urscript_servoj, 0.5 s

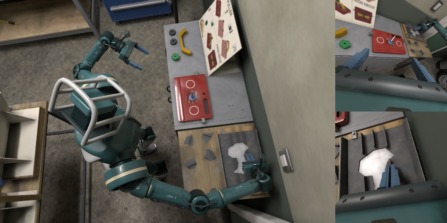R joints 65 40 -59 41 -72 78 -84, 614 -316 40, 18 63 -75, 96 -27 0, 3. L joints -36 46 71 139 -68 79 -8, 293 331 249, 62 -59 -52, -53 -80 28, 110. Torso joints 454. Base. Camera 285 -350 1269, 2 33 -94, 93 -36 -11
servoj([1.1286, 0.6920, -1.0213, 0.7149, -1.2632, 1.3546, -1.4609]) # right
rq_move(249) # right
servoj([-0.6316, 0.7976, 1.2387, 2.4199, -1.1797, 1.3836, -0.1355]) # left
rq_move(0) # left
set_torso([0.454])
set_base([0.000, 0.000, 0.0000])

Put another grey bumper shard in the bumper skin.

servoj([1.1319, 0.6870, -1.0223, 0.7042, -1.2645, 1.3567, -1.4657]) # right
rq_move(191) # right
